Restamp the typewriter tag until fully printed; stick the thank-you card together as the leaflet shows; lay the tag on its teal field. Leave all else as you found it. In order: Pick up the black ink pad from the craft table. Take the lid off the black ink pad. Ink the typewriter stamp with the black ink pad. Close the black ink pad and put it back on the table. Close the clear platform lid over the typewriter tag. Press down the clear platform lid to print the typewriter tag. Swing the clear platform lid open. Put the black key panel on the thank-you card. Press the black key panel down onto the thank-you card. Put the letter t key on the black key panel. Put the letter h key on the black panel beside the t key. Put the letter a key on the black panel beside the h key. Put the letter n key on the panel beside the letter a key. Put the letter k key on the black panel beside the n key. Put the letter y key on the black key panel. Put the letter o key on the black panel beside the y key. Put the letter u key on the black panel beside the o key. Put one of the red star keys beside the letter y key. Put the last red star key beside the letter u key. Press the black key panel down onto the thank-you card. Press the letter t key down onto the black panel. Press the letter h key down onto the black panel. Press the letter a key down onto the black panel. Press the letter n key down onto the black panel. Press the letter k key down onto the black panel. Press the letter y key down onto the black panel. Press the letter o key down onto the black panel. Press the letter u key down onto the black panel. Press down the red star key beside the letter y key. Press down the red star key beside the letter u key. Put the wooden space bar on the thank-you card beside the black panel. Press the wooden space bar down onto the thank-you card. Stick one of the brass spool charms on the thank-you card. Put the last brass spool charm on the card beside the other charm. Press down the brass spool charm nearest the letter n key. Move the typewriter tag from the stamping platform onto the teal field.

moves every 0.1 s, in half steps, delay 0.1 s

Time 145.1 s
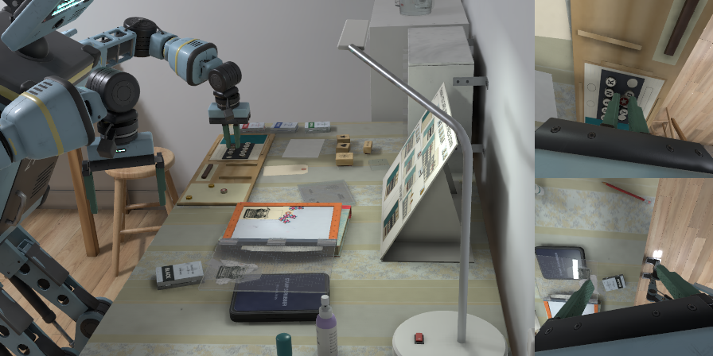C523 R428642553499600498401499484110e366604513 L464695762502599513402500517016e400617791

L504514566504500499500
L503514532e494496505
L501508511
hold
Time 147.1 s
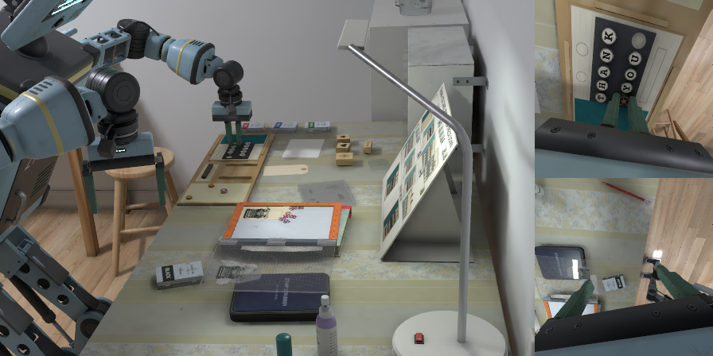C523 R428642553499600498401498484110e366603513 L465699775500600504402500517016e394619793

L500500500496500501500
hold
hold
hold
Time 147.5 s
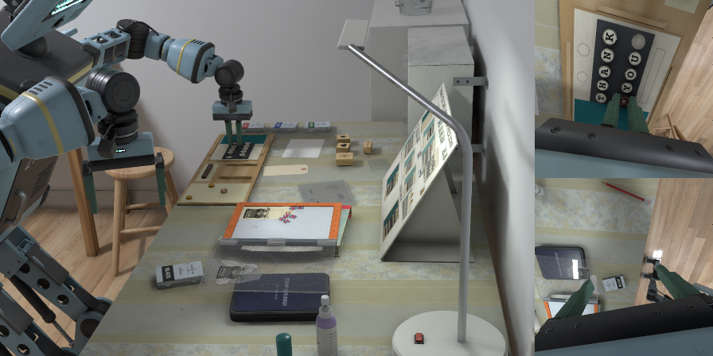C523 R428642553499600498401498484110e366603513 L465699775500600500402500517016e394619793

L500500500500500500513
hold
hold
hold
L500498500
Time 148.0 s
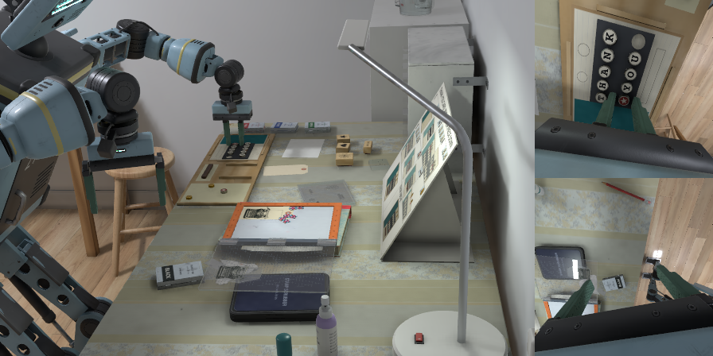C523 R428642553499600498401498484110e366603513 L465699775500600500402500517029e394619793

L500492500
L500482494
L499474483
L498474456
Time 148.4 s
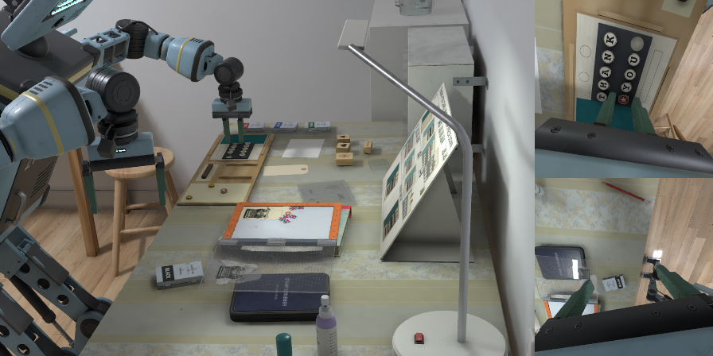C523 R428642553499600498401498484110e366603513 L465697774500600500402500517029e393619794

L495484417
L494492392
L492496383
L492498383
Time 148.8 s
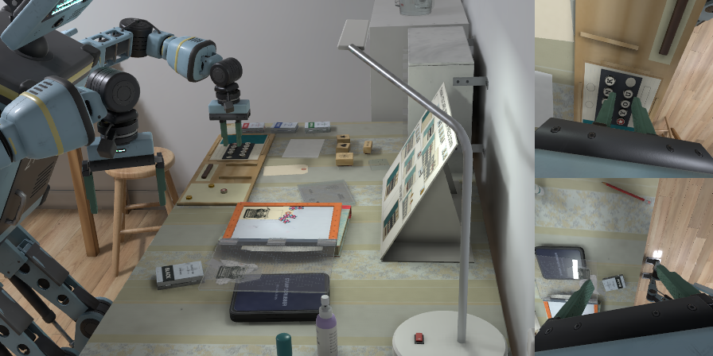C523 R428642553499600498401498484110e366603513 L464693755500600500402500517029e397618792

L492498385500500500500
L492500385
L494500386e570484454
L494500386
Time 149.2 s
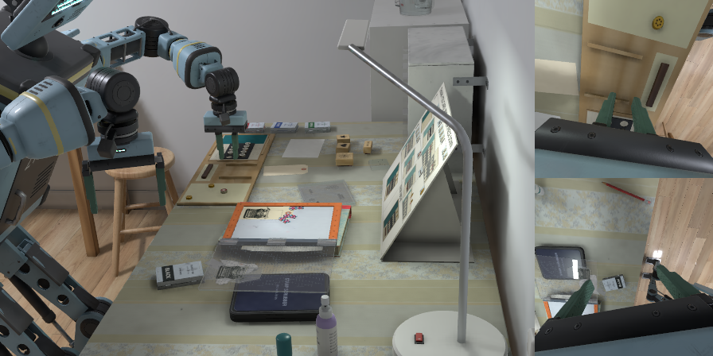C523 R428642553499600498401498484110e366603513 L462693730500600500402500517029e410616785

L494500386
L492504385500500500500
L494504386e572496419
L495508403
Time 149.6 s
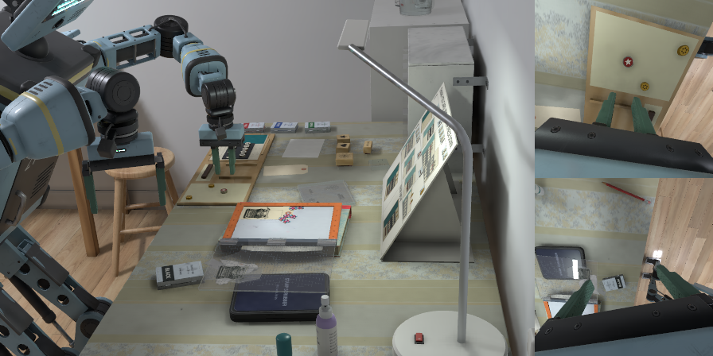C523 R428642553499600498401498484110e366604513 L460694704500600501402500517029e426614772

L496512434
L497512468
L499506489
hold
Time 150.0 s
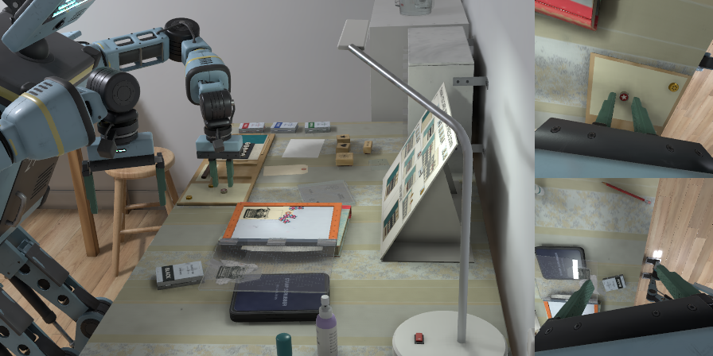C523 R428642553499600498401498484110e366604513 L459696691500600500402500517029e435615760

hold
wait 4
Re498492499 L499512502e501498496
L499524502
L499522502
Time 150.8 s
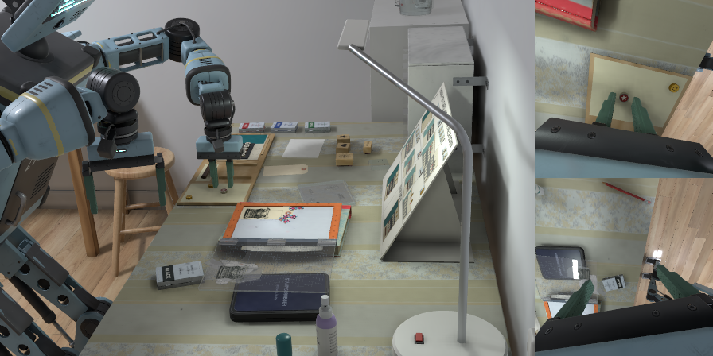C523 R428642553499600498401498484110e366604513 L459697691500600500402500517029e435615760

L499516502
hold
hold
hold
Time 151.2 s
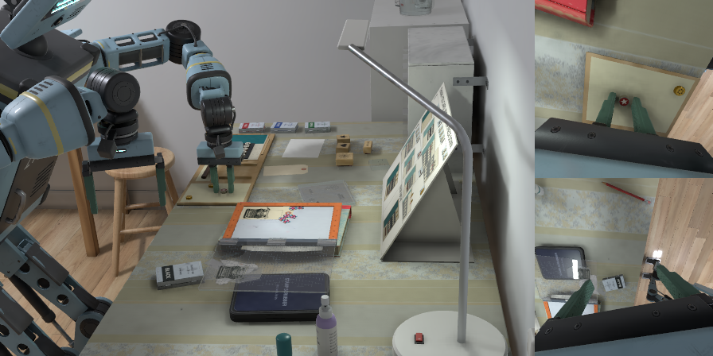C523 R428642553499600498401498484110e366603513 L460700692500600500402500517029e435616759

L500500500500502500471
hold
hold
hold
L501490504
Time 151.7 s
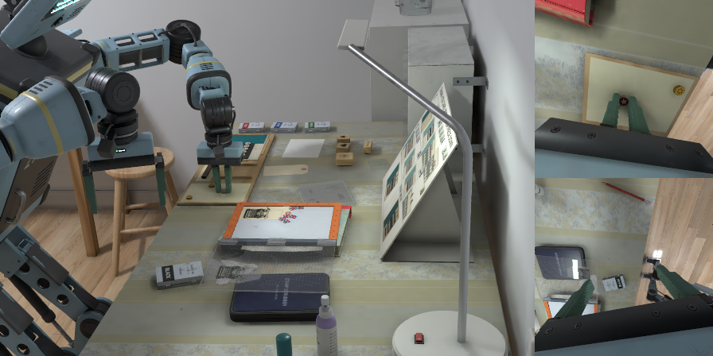C523 R428642553499600498401498484110e366603513 L460700692500600500402500518016e435616759

L500474513
L500470542502500499500
L502478586507498498500
L502488615509498498500e441488572
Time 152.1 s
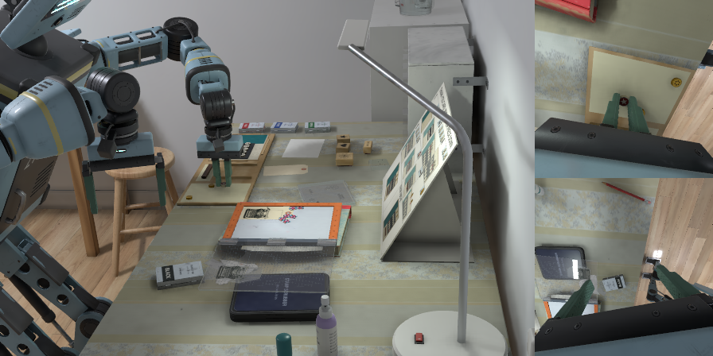C523 R428643553499600499401498484110e366603513 L460696696500600501402500518016e432614763

L501494623511500499500
L504498622511500499500
L503500624511500499500
L503502624511500499500
